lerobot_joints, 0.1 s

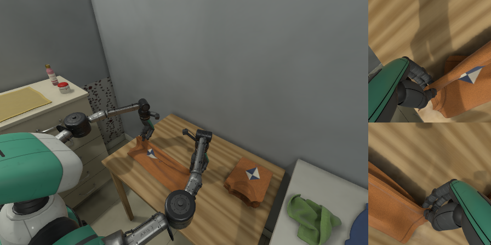R joints 107 25 -84 50 89 -100 25, 625 -192 68, -67 1 -74, 74 0 -67, 0, tips 16 46 121, 24 58 125, 3 57 124, -13 52 122, -28 55 109. L joints 112 21 -95 48 99 -95 26, 630 162 69, -66 -1 -75, -75 2 66, 0, tips 16 -43 123, 20 -59 126, 3 -56 124, -13 -51 122, -27 -54 109. Torso joints 127. Base. Camera 165 -473 812, 63 46 -63, 61 -79 3
{"right_j1.pos": 107.5, "right_j2.pos": 25.2, "right_j3.pos": -84.0, "right_j4.pos": 49.9, "right_j5.pos": 89.0, "right_j6.pos": -99.8, "right_j7.pos": 25.2, "right_grip.pos": 0, "right_thumb_x.pos": 15.8, "right_thumb_y.pos": 46.4, "right_thumb_z.pos": 121.4, "right_index_x.pos": 23.9, "right_index_y.pos": 58.1, "right_index_z.pos": 125.1, "right_middle_x.pos": 3.4, "right_middle_y.pos": 57.0, "right_middle_z.pos": 124.3, "right_ring_x.pos": -12.6, "right_ring_y.pos": 52.4, "right_ring_z.pos": 121.8, "right_little_x.pos": -27.8, "right_little_y.pos": 54.6, "right_little_z.pos": 109.5, "left_j1.pos": 112.5, "left_j2.pos": 21.2, "left_j3.pos": -95.3, "left_j4.pos": 47.8, "left_j5.pos": 98.9, "left_j6.pos": -94.8, "left_j7.pos": 26.1, "left_grip.pos": 0, "left_thumb_x.pos": 16.4, "left_thumb_y.pos": -43.2, "left_thumb_z.pos": 122.9, "left_index_x.pos": 20.0, "left_index_y.pos": -58.8, "left_index_z.pos": 125.9, "left_middle_x.pos": 3.2, "left_middle_y.pos": -55.8, "left_middle_z.pos": 124.5, "left_ring_x.pos": -12.9, "left_ring_y.pos": -51.0, "left_ring_z.pos": 122.0, "left_little_x.pos": -27.2, "left_little_y.pos": -53.5, "left_little_z.pos": 109.1, "t1.pos": 126.7, "forward.pos": 0.0, "left.pos": 0.0, "turn_left.pos": 0.0}

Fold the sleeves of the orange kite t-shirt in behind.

{"right_j1.pos": 107.0, "right_j2.pos": 23.4, "right_j3.pos": -84.1, "right_j4.pos": 46.5, "right_j5.pos": 88.5, "right_j6.pos": -99.0, "right_j7.pos": 23.5, "right_grip.pos": 1, "right_thumb_x.pos": 19.0, "right_thumb_y.pos": 72.7, "right_thumb_z.pos": 106.5, "right_index_x.pos": 19.8, "right_index_y.pos": 40.3, "right_index_z.pos": 117.8, "right_middle_x.pos": 4.1, "right_middle_y.pos": 49.3, "right_middle_z.pos": 120.5, "right_ring_x.pos": -12.6, "right_ring_y.pos": 52.8, "right_ring_z.pos": 121.8, "right_little_x.pos": -27.8, "right_little_y.pos": 54.5, "right_little_z.pos": 109.5, "left_j1.pos": 111.6, "left_j2.pos": 19.3, "left_j3.pos": -95.4, "left_j4.pos": 44.1, "left_j5.pos": 98.5, "left_j6.pos": -94.3, "left_j7.pos": 24.4, "left_grip.pos": 0, "left_thumb_x.pos": 19.4, "left_thumb_y.pos": -73.7, "left_thumb_z.pos": 105.9, "left_index_x.pos": 20.0, "left_index_y.pos": -37.8, "left_index_z.pos": 117.3, "left_middle_x.pos": 4.2, "left_middle_y.pos": -47.4, "left_middle_z.pos": 120.6, "left_ring_x.pos": -12.9, "left_ring_y.pos": -50.8, "left_ring_z.pos": 122.0, "left_little_x.pos": -27.1, "left_little_y.pos": -53.5, "left_little_z.pos": 109.1, "t1.pos": 126.7, "forward.pos": -0.1, "left.pos": 0.0, "turn_left.pos": 0.0}
